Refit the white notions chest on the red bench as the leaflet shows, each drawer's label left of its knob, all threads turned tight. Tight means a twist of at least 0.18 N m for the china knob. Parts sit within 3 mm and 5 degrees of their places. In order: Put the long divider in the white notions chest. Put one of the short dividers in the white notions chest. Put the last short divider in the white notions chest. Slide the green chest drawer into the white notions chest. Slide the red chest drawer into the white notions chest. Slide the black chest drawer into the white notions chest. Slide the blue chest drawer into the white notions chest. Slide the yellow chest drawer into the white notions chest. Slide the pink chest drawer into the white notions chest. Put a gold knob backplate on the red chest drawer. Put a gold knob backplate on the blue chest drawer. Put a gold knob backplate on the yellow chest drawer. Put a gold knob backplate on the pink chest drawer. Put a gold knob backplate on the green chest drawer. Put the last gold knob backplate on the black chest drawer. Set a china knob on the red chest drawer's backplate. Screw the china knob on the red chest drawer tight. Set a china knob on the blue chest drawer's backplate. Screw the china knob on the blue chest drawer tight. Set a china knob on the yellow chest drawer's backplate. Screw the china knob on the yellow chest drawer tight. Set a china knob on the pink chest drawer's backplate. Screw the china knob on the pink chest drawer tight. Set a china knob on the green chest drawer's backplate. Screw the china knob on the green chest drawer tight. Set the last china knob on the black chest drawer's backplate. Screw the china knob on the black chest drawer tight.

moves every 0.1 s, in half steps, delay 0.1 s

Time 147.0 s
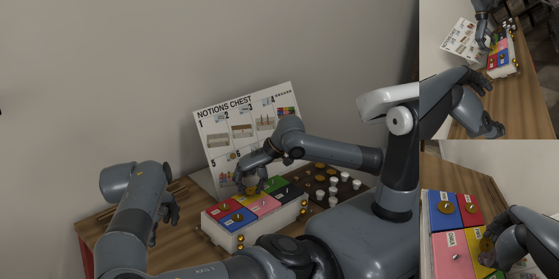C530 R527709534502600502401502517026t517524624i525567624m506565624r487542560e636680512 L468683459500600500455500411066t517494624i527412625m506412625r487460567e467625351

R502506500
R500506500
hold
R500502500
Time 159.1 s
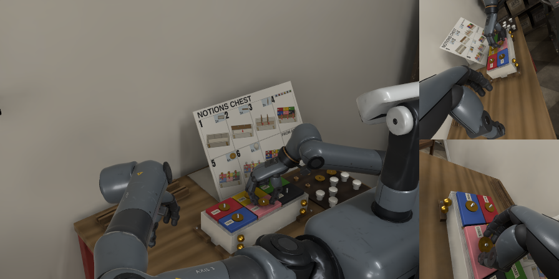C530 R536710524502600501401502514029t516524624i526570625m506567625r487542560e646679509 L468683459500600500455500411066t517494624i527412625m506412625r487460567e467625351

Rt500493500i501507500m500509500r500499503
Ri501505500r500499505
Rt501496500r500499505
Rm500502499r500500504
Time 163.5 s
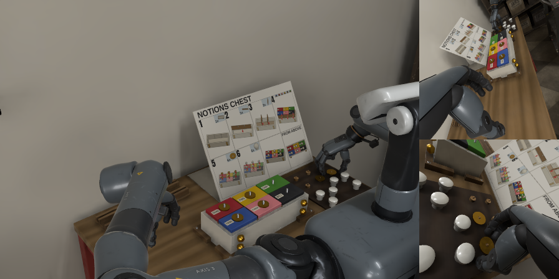C530 R605729589502600501400502509044t517517624i526576625m506577624r487541566e654675506 L468683459500600500455500411066t517494624i527412625m506412625r487460567e467625351

hold
Rt500501499
hold
Rt500506500i500495500m500496500
Rt500504500
Rt500504500m500496500
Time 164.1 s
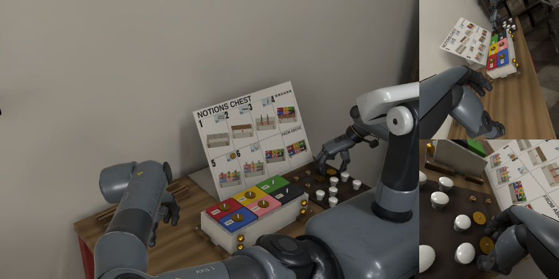C530 R605729589502600501400502509039t517519623i526574625m506575624r487541566e654675506 L468683459500600500455500411066t517494624i527412625m506412625r487460567e467625351

Rt500504500i500495500m500496500
Ri500495500m500496500
Rt500504500i500495500m500496500
Rt500504500i500495500m500496500
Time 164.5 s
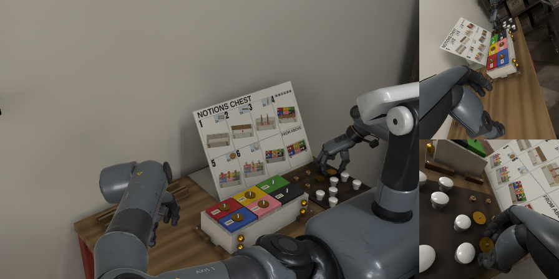C530 R605729589502600501400502509030t517523624i525568625m506570624r487541566e654675506 L468683459500600500455500411066t517494624i527412625m506412625r487460567e467625351

Rt500499500i500501500m500496500
Rt500499500i500501500m500496500
Rm500496500
Rt500504500i500497500m500500499
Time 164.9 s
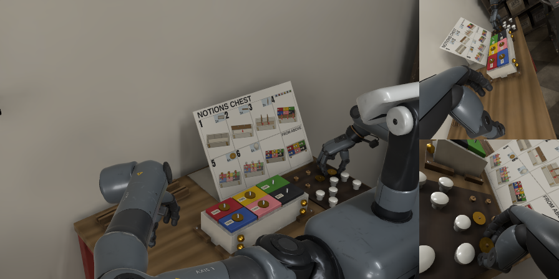C530 R605729589502600501400502509028t517522624i525568625m506566624r487541566e654675506 L468683459500600500455500411066t517494624i527412625m506412625r487460567e467625351

Rt500508499i500495499m500499499r500500498
Rt500507499i500496499r500500497
Rt501507499i500496499m500497500
Rr500500497
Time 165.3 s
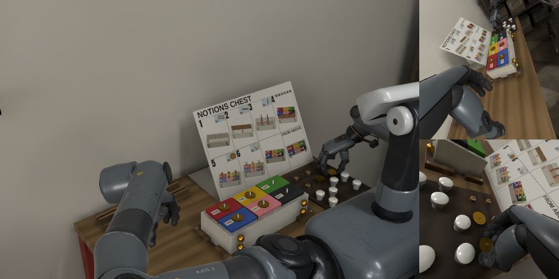C530 R605729589502600501400502509026t516524624i525567625m506566624r487541564e654675506 L468683459500600500455500411066t517494624i527412625m506412625r487460567e467625351

Ri500495499r500500497
hold
R500492498r500500497
R502474498r500501498
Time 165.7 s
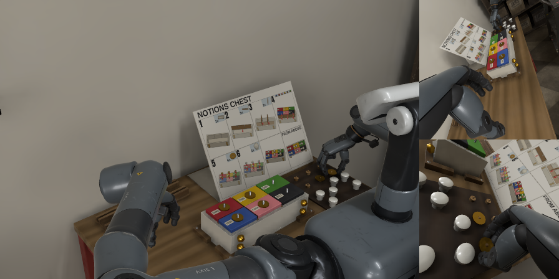C530 R605729589502600501400502509025t517524624i525567625m506565625r487541561e654675506 L468683459500600500455500411066t517494624i527412625m506412625r487460567e467625351

R502452500r500501498
R500432500
R500420500
R500416500
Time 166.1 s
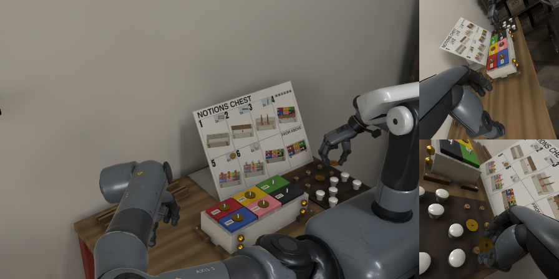C530 R605717589502600501400502509025t517524624i525567625m506565625r487542559e656672506 L468683459500600500455500411066t517494624i527412625m506412625r487460567e467625351

R492422494
R477428481e510470502
R457448467500498500500
R435476452
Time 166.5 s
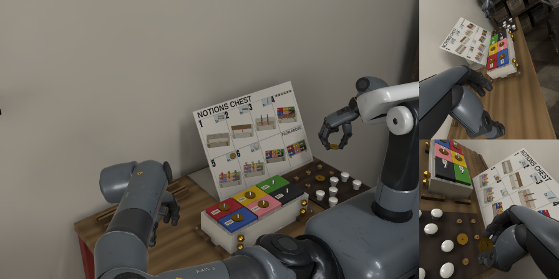C530 R601701586502600502400502509025t517524624i525567625m506565624r487542559e658665506 L468683459500600500455500411066t517494624i527412625m506412625r487460567e467625351

R422494444
R420500441
R420500439498498500500
R422500442
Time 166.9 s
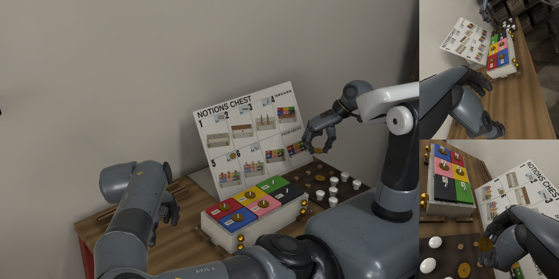C530 R584699575502600502400502509025t517524624i525567625m506565624r487542559e660666505 L468683459500600500455500411066t517494624i527412625m506412625r487460567e467625351

R420500441
R420498441500498502500
R422498442e480506511
R422498442500498500500
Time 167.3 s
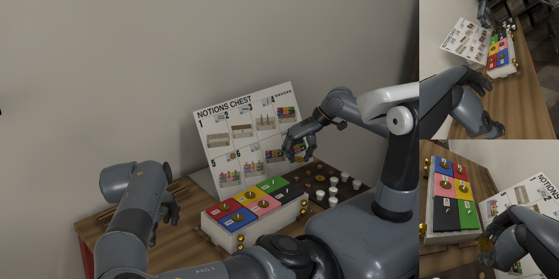C530 R566699562502600501400502507025t517524624i525567625m506565624r487542559e657668507 L468683459500600500455500411066t517494624i527412625m506412625r487460567e467625351

R424504444
R428512448
R443524458
R471534477
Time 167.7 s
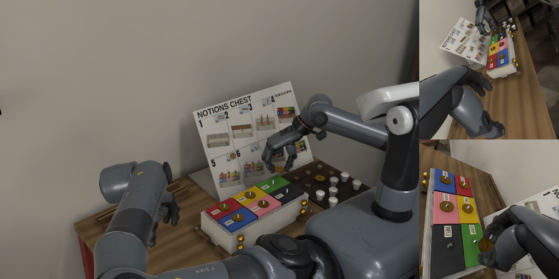C530 R549701551502600501400502506025t517524624i525567625m506565624r487542559e650671510 L468683459500600500455500411066t517494624i527412625m506412625r487460567e467625351

R490532492
R500516500
R500504500
hold
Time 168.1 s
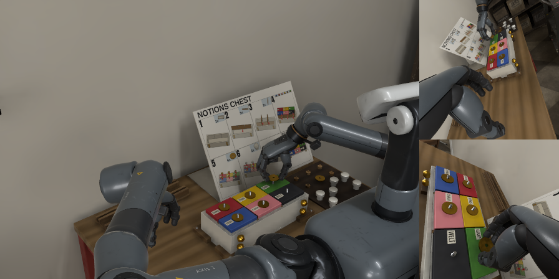C530 R547707549502600501400502507025t517524624i525567625m506565624r487542559e648674510 L468683459500600500455500411066t517494624i527412625m506412625r487460567e467625351

hold
R500502500502498502500
R500506500504498502500
R500506502504500500500
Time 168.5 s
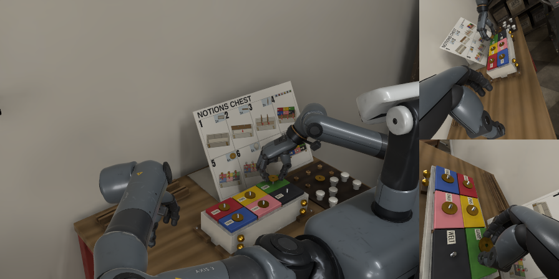C530 R546707549501600502400501506025t517524624i525567625m506565624r487542559e648674509 L468683459500600500455500411066t517494624i527412625m506412625r487460567e467625351

R500506500
R500506500
R500508500
R500508500
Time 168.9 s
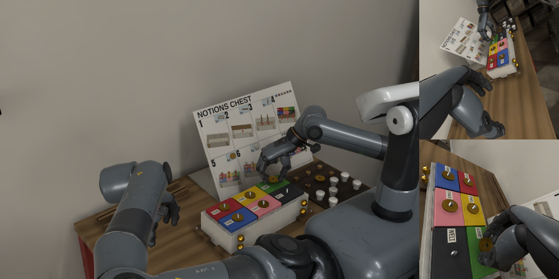C530 R546709549502600504400501506025t517524624i525567625m506565624r487542559e649675509 L468683459500600500455500411066t517494624i527412625m506412625r487460567e467625351

R500506500
R500504500
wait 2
Rt500504499i500498499m500499499
Rt501500500i500499500m500499500
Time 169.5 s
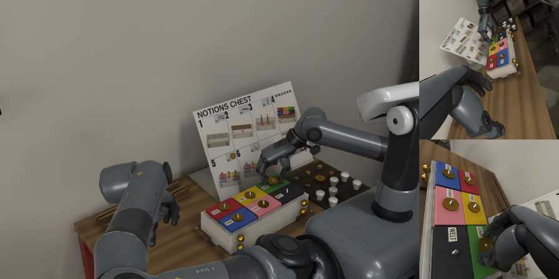C530 R546710549502600504400501506025t517524624i525567625m506565624r487542559e648675509 L468683459500600500455500411066t517494624i527412625m506412625r487460567e467625351

Rt500499500i500501500m500501500
Rt500498500i500502500m500502500
Rt500498500i500503500m500503500
Rt500497500i500503500m500503500
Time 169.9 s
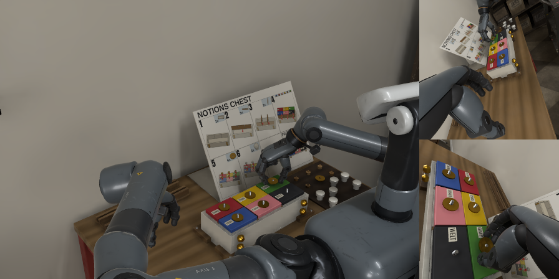C530 R546710549502600504400501506028t517523624i525568625m506566624r487542559e648675509 L468683459500600500455500411066t517494624i527412625m506412625r487460567e467625351

Rt500491500i501508500m500510500r500499503
Rt500491500i501508500r500499505
Rt500492500i501507500r500499506
Rt500497500i500505500r500500505
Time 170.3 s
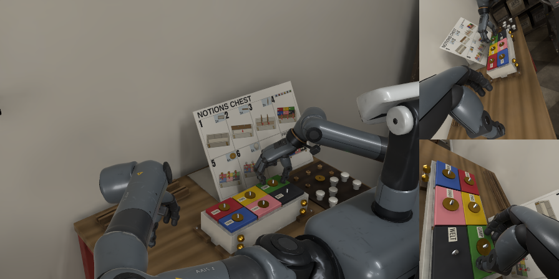C530 R546710549502600504400501506044t517515624i526576625m506576624r487541562e648675509 L468683459500600500455500411066t517494624i527412625m506412625r487460567e467625351

Rt500501500r500500503
Rt500504500
R500498500r500500501
Rt500507500i500497500m500498500r500500499
R500484500t500507499i500496499m500497499r500500497
